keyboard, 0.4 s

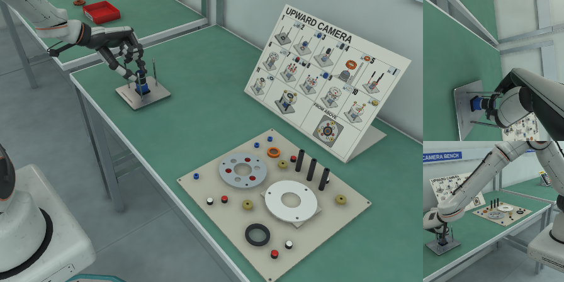R -236 643 1018, 60 77 -21, 39 -6 92, 11, tips 20 44 176, 21 91 178, 10 62 92, -14 58 82, -31 59 74. Camera 720, 0 68 73, 100 0 0

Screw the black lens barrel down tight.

> d3 r2 w4 e29 x11 middle 0 2 -1 ring 0 2 -2 little 0 1 -1
